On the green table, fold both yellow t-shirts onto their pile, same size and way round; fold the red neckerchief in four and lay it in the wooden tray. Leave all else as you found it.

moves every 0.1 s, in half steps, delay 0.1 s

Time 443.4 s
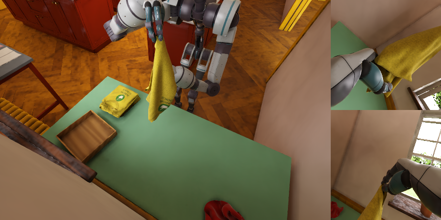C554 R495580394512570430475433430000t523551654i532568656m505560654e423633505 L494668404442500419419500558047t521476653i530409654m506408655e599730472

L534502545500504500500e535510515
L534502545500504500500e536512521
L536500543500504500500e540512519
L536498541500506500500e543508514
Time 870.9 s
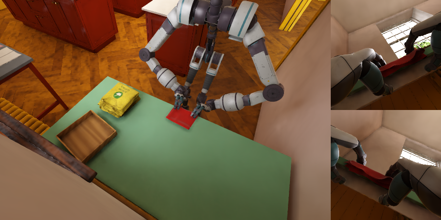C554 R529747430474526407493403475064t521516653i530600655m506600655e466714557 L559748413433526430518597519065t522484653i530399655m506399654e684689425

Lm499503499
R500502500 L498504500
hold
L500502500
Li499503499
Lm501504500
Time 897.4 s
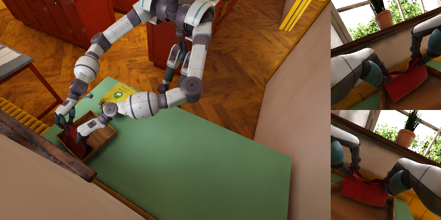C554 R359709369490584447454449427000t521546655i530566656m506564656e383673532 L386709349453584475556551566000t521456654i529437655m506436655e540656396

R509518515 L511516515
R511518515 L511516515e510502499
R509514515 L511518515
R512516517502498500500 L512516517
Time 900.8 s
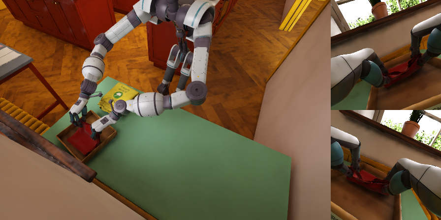C554 R368726383495587451454455423000t521546655i530566656m506564656e382681545 L397726364456587477555546570000t521456654i529437655m506436655e548665398

R507516513 L509516515
R509520513502498498500 L509520515502500498500
R505514510 L507516511
R505510508 L505510508
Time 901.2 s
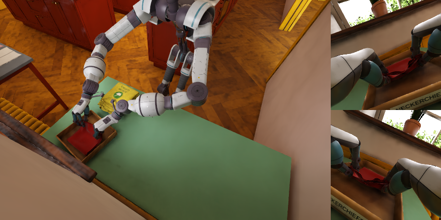C554 R370729386496588452455456422000t521546655i530566656m506564656e382681547 L398729367457588478555545571000t521456654i529437655m506436655e550667398

hold
L502502502
hold
hold
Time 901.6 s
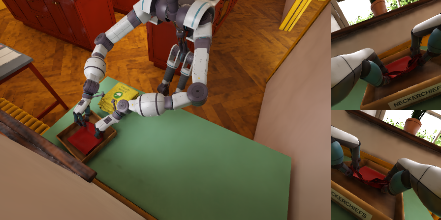C554 R370730386497588452455456422000t521546655i530566656m506564656e382682547 L399730367457588478555544571000t521456654i529437655m506436655e550667398

hold
Rt502523492i499487495m500492496 Lt503480493i500513495m500506497
Rt501509495i500502499m500502497 L500498500500498500500t502492496i500501498m500496498
R502500500t500494498i500511499m500516500 Lt501505499i500487501m500487500
Rt500487499i500514500m500516500 Lt501510499i500483499m500483500
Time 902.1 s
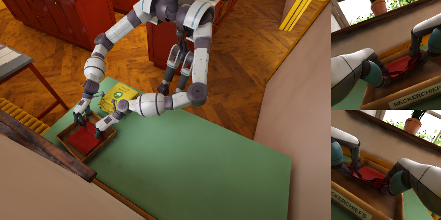C554 R370730386497588452455456422001t522548653i530569655m506569655e382682547 L399730367457588478554544571002t521455653i530434655m506431654e550667399

R502500502t500484500i500516499m500515499 Lt500513500i500482499m500485500
Rt500491500i500508499m500506498 Lt500508500i500490499m500493499
Ri500502499m500502499 L502498502t500502500i500497500m500499500
hold
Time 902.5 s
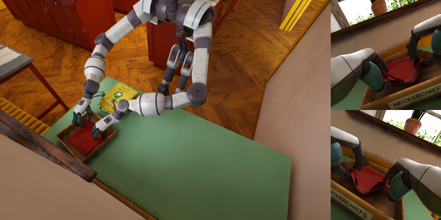C554 R370730387497588452455456422028t522534653i530583654m506582654e382682548 L399730368457588478554544571028t521466653i530417654m506418654e550667398

R502500502
Rm500499500
hold
hold
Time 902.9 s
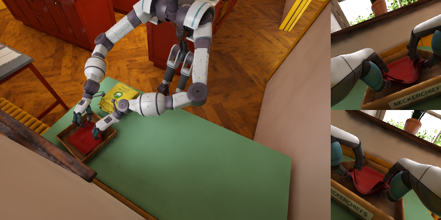C554 R371730387497588452455456422028t522534653i530582654m506581654e382682548 L399730368457588478554544571027t522466653i530418654m506419655e550667398

hold
R507490507t500498500i500503500m500503500 L507490509t500502500i500498500m500498500
R514478519t500494500i500506500m500507500 L514480521t500506500i500494500m500494500e514486495
R521462532500500502500t500491500i500509500m500510500 L521464532t500509500i500491500m500491500e523480490
R523452538t500489500i500510500m500511500 L525454538t500511500i500490500m500489500e527478490
R525448538t500489500i500511500m500511500 L527450536t500511500i500489500m500489500e529478489
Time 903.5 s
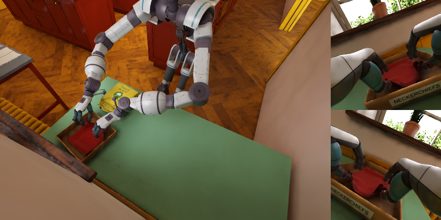C554 R373725391496588452456455422042t521527653i530589654m506590654e380681554 L402725372457588478554545571040t521472653i530411654m506411655e554664397

R519442530t500489500i500510500m500510500 L525442528t500511500i500489500m500489500e529472487
R516438527500502500500 L522438520500502500500e527466488
R512436525 L521438516e527466488
R512428523 L519432512502504500500e525462488
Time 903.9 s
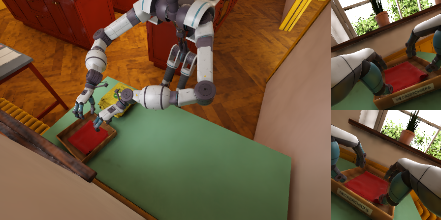C554 R378713397495588452455455423064t521516653i530600654m506601654e377677559 L407713377457587477554545571064t521484653i530400654m505399655e560658395

R510434523500502500500 L519432512e523462488
R512436521500504500500 L519432508500504498500e523460490
R510432521500504500500 L517432509500504500500e523460490
R510430521502504500500 L517432507500506500500
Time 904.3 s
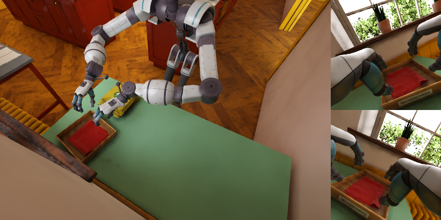C554 R379700402494587452453455424066t521515653i530600654m506601654e374672562 L411700380457588478556545570065t521485653i530399654m505399655e565651393

R510436521502506498500 L517434507502506500500
R506430520500506500500e486470505 L516430503500506500500
R508432519500504500500e486466505 L516430503500506500500
R506432520500504500500e486466503 L516432503500506498500
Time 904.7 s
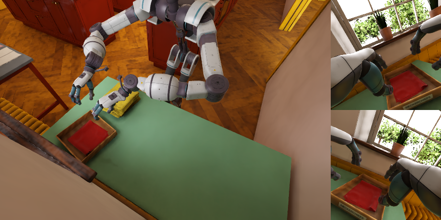C554 R381686406492587452451455426066t521515653i530600654m506601654e371666564 L414686381456587480559545568065t521485653i530399654m505399655e570644391

R506434518500504500500 L514432501
R503446516502504500500 L510446501502504500500e514466497
R501456510502504500500 L508460497e512472497
R500476504 L504476496500502500500
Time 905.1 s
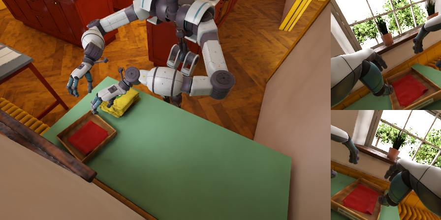C554 R382674409491587452448455427066t521515653i530600654m506601654e369661564 L417674381455588482561544566065t521485653i530399654m505399655e573637390

hold
L498498500
hold
hold
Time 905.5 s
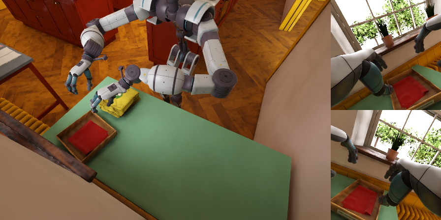C554 R382672410491588453448455427066t521515653i530600654m506601654e369661564 L417672381455588482561544566065t521485653i530399654m505399655e573636390

R505496510t500497500i500503500m500503500 L507496507502500500500t500503500i500498500m500498500
R510492517502500498500t500494500i500507500m500506500 L515490513504500498500t500506500i500494500m500494500
R515484529506500495500t500491500i500510500m500509500 L526484520506500495500t500510500i500491500m500491500
R519480536507500493500t500489500i500511500m500511500 L532478525505502493500t500511500i500489500m500489500
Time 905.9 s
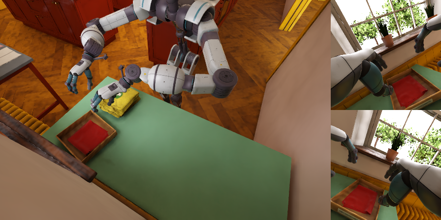C554 R383671412492588453447456427074t521511653i530605654m506605654e368660566 L419671382456588484562543566073t521488653i530395654m505395655e575635390

R520478540507500493500t500489500i500511500m500511500 L536480527507500493500t500512500i500489500m500489500
R522482542507500493500t500488500i500511500m500511500 L536480527507500493500t500511500i500489500m500489500e526476502
R520482542509500493500t500489500i499510500m500511500 L536482527509500493500t500511500i500489500m500489500e528474502
R518484543509500493500t500489499i500510499m500511500 L538480525507502493500t500510500i500493501m500489500e528476504
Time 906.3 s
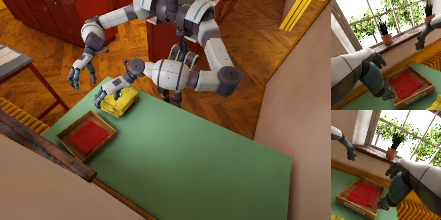C554 R387667420495590458445462425102t521497653i530620655m505619654e367657570 L426667388460591488563537568101t521503653i530381655m505381655e581630391

R518486543509500493500t500491499i500508499m500509500 L538488527509502493500t500509499i500496500m500490500e528482504
R518486543507500493500 L538486525507500493500i500495499
R520488542507498493500 L538488527509500493500
R518490543509500493500e494478525 L538490527509500493500
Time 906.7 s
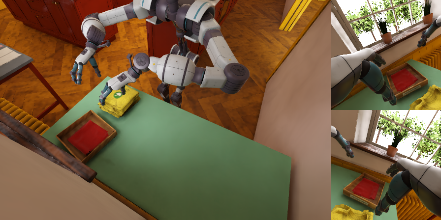C554 R391664429499593463444469423119t521486652i530630653m505629655e366654575 L434664393463593493565531569119t521513652i530372654m505370655e586628391

R516490543509500491500e494476523 L540490525509500491500
R516492543511500491500e494478525 L540490525509500491500
R516494545511500491500 L542494522509500491500
R514490545511500493500 L540490523509500491500
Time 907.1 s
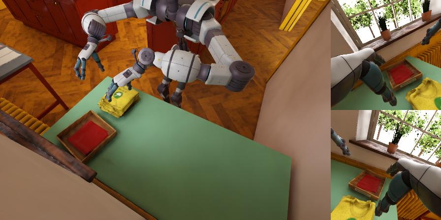C554 R395663438505595468442477422119t521486652i530630653m505630655e365649580 L442662399468595499566523571119t521513652i530370654m505370655e592625393

R514494545511500493500 L542494522511502491500
R514496545511498491500 L542494522511500491500
R514496547511498491500 L542496520511500491500e529484508
R510496545509500491500 L542496520509500491500e529484510
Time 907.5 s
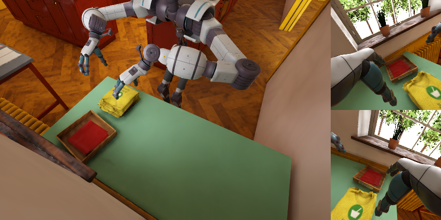C554 R398661447510596475442485420119t521486652i530630653m505630655e365647586 L451661404473596505567515573119t521513652i530370654m505370655e598623394

R509498537507500493500 L536498517507500493500e525490508
R506496528508500495500 L525498514506500495500e517492507
R505504516 L515504507e508496503
L504496502502502498500e502496502
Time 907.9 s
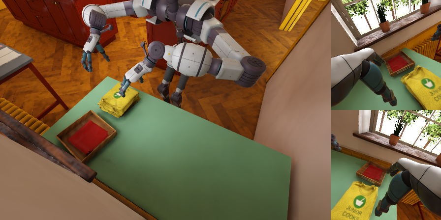C554 R400661455514597480441492420119t521486652i530629653m505630655e365645589 L458661407477597510568508573119t521514652i530370654m505370655e602621396

R500504500
hold
hold
hold
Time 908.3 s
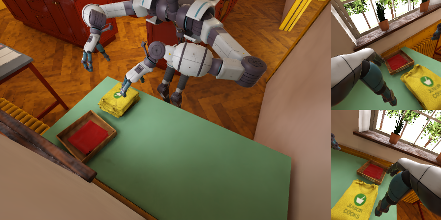C554 R400661455514597481441492419119t521486652i530630653m505630655e365645589 L458661407478597511568508573119t521513652i530370654m505370655e602621396

hold
hold
hold
hold
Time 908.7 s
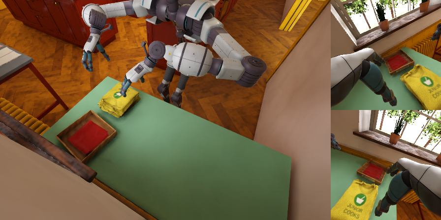C554 R400661455514597481441492419119t521486652i530630653m505630655e365645589 L458661407478597511568508573119t521514652i530370654m505370655e602621396

hold
hold
hold
hold
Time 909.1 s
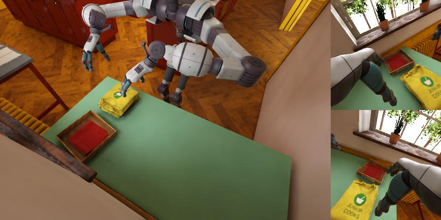C554 R400661455514597481441492419119t521486652i530630653m505630655e365645589 L458661407478597511568508573119t521513652i530370654m505370655e602621396

hold
hold
hold
hold
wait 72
done
